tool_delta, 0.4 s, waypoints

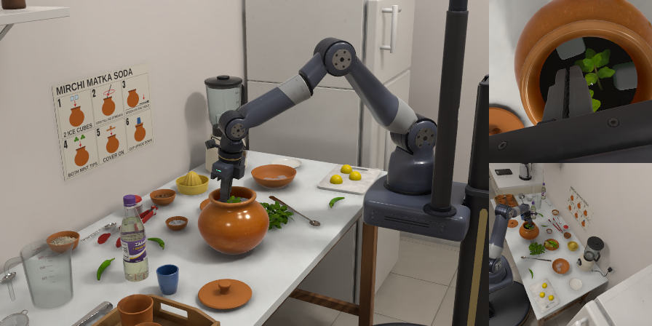R -75 656 1568, -15 99 9, 49 0 87, 3. Base. Camera 817, -1 33 94, 100 3 0

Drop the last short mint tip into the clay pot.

R501502500500500500503 B500500500
